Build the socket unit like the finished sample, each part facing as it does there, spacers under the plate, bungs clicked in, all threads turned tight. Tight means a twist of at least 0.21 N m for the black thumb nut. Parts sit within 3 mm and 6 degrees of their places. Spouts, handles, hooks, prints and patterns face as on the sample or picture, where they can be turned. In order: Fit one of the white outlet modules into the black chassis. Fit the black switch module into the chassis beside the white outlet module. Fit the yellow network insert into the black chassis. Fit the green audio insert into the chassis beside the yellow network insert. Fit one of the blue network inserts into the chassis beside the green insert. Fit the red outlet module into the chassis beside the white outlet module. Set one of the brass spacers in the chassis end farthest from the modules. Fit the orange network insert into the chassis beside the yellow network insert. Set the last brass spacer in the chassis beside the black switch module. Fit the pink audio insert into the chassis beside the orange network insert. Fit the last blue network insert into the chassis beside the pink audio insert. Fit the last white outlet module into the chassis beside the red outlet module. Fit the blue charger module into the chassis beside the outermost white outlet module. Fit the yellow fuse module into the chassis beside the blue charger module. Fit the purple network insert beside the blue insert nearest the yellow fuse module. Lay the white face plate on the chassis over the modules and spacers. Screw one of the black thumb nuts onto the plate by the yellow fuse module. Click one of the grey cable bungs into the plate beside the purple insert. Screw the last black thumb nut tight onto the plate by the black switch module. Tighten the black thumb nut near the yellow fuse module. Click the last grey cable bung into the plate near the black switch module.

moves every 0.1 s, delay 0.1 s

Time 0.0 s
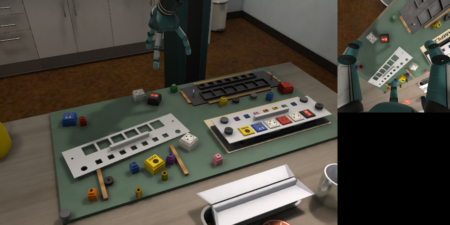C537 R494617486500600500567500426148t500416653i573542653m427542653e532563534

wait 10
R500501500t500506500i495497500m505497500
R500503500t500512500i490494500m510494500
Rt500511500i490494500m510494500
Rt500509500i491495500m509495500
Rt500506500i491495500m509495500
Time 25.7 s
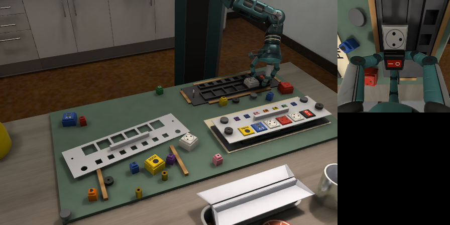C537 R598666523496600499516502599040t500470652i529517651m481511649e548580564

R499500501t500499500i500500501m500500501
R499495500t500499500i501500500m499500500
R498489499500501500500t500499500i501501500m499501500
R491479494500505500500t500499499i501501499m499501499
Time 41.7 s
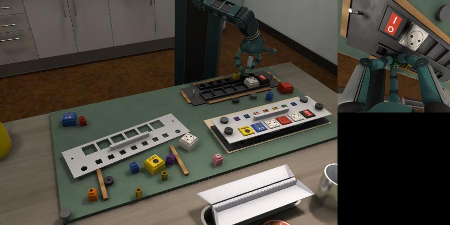C537 R581662535492600498406492466016t500489648i516509651m484509651e523586574

R500502499499498501500i468486477m532486477
R500505499i468486477m532486477
R499508500i468486477m532486477
R499511500i468486477m532486477
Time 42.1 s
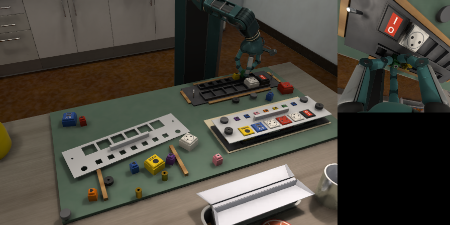C537 R581663534491600497407491464016t500489648i516509651m484509651e523586573

R499513500t500513492i468486477m532486477
R499511500i468486478m532486478
Rt500513493i468486478m532487478
Rt500515491i472484480m529483480
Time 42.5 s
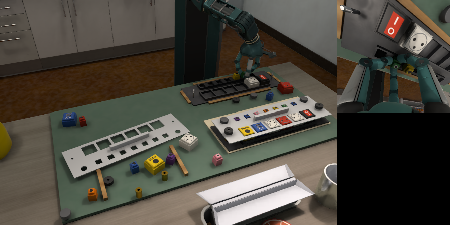C537 R581666534491600497407491464015t500489648i516509651m484509651e524585573

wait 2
R499503500t500508496i484491492m516491492
R500499500t500500501i499500500m501500500
R500495500t500499500i501500500m499500500
R500490499500501500500t500499499i501500499m499500499
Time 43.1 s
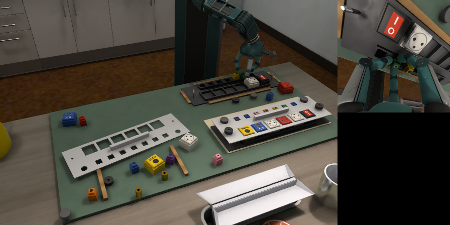C537 R581665534491600497407491464018t500488649i517510652m482510652e524586573

R502481494500504500500t500498499i501500499m499500499
R505475487499510499500t500497499i501501499m499501499
R512481473499521498500t500488503i508505501m493504501
R518492460499531497500t500486503i508505501m493504501
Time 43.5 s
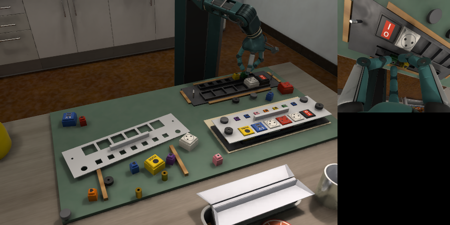C537 R582658531492600497404491474022t500485648i518511651m481511651e523586573

R522498452499535496500t500488503m494504501
R523500451499536496500t500493502i504502501
R522500451499537495500t500496502
R521500454499536496500
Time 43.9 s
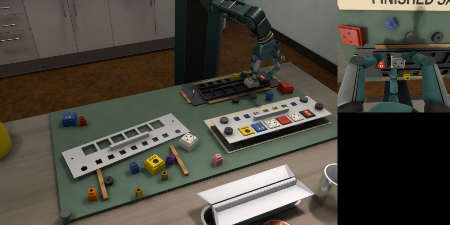C537 R591657512496600500403496523043t500471652i526515652m474515652e531584565

R518501460500531497500
R515503468500524498500
R509507481499515499500
R504509492499507500500
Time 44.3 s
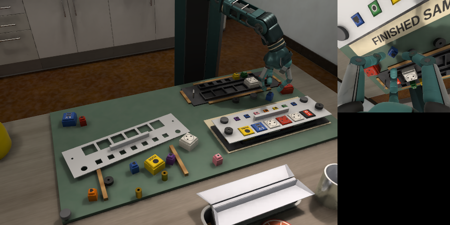C537 R598658496500600501419499559045t500469653i527515652m474515652e541580554

R501507499
R499502500
hold
hold
